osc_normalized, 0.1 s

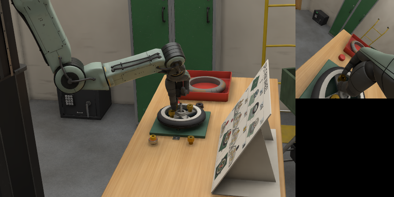R 397 378 71, 0 0 -100, -23 97 0, 10, tips 20 35 148, 21 77 150, 8 52 90, -13 48 79. Camera 1049 -1080 804, -42 81 -41, 89 45 -5

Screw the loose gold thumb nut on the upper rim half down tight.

[0.000, 0.000, 0.000, 0.000, 0.000, 0.000, 0.91, -0.006, 0.013, 0.000, 0.000, -0.012, 0.000, 0.000, 0.000, 0.000, 0.000, 0.000, 0.000]
